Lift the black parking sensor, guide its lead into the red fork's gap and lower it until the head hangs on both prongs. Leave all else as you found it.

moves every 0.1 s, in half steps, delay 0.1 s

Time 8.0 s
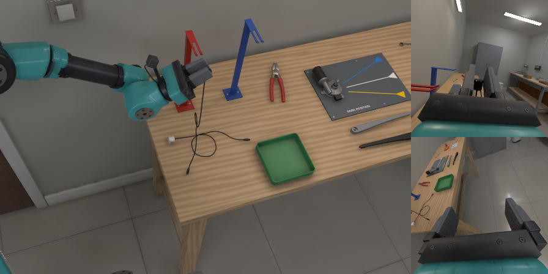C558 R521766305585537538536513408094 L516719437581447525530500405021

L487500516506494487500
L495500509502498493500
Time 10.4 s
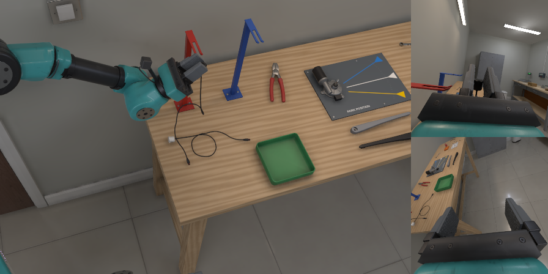C558 R521766305585537538536513408094 L514719439577442526532500405021

hold
hold
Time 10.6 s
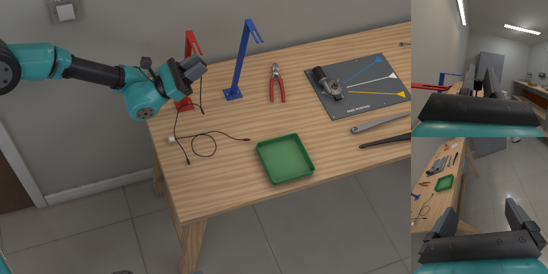C558 R521766305585537538536513408094 L514719439577442526532500405021

hold
hold
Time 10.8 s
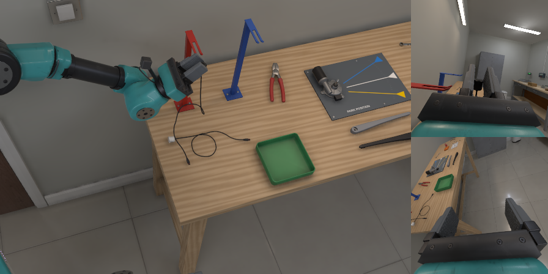C558 R521766305585537538536513408094 L514719439577442526532500405021

hold
hold
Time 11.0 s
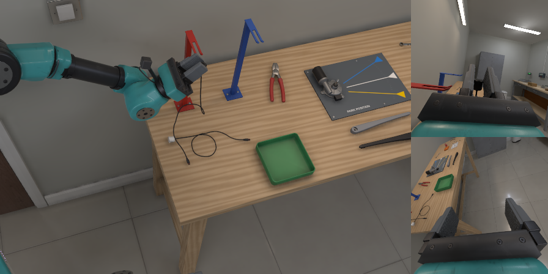C558 R521766305585537538536513408094 L514719439577442526532500405021

hold
hold
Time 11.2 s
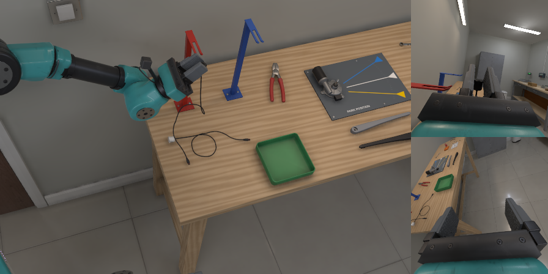C558 R521766305585537538536513408094 L514719439577442526532500405021

hold
hold
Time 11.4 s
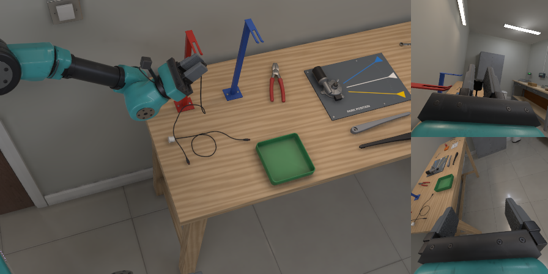C558 R521766305585537538536513408094 L514719439577442526532500405021

hold
hold
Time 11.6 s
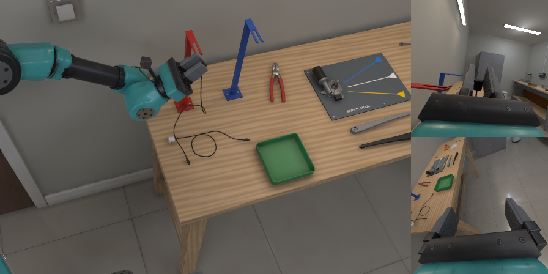C558 R521766305585537538536513408094 L514719439577442526532500405021

hold
hold
